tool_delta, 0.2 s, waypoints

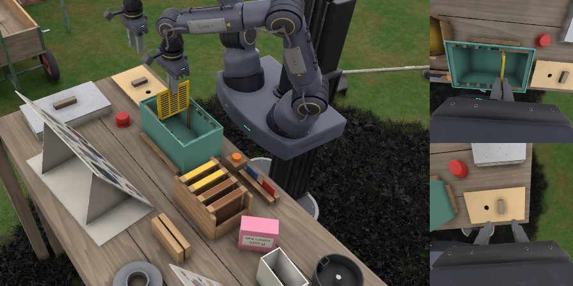R -243 866 1346, 0 100 0, -61 0 79, 45. L -92 839 1074, 0 100 0, -61 1 79, 3. Base. Camera 1049, 3 71 71, 100 -4 0

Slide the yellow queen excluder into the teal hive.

L500500523500500500497 B500500500
